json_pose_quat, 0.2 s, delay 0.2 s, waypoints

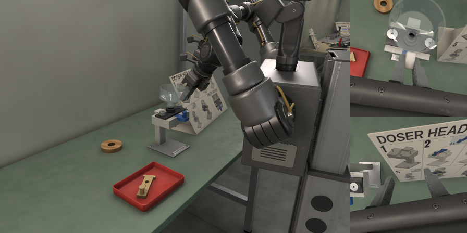R 445 -267 276, 36 -1 -93, -1 -100 0, 60. L 390 -9 247, 53 -13 -84, -24 -97 0, 15. Camera 40 915 570, 36 -85 -38, -92 -39 0
{"right": {"position": [0.445, -0.267, 0.276], "rotation": [0.003, 0.983, -0.006, 0.182], "gripper": 0.060}, "left": {"position": [0.390, -0.009, 0.247], "rotation": [0.035, 0.951, -0.117, 0.284], "gripper": 0.015}}

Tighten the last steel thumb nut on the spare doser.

{"right": {"rotation": [0.000, 0.983, -0.014, 0.181]}, "left": {"position": [0.390, -0.009, 0.248], "rotation": [0.034, 0.951, -0.119, 0.283], "gripper": 0.000}}
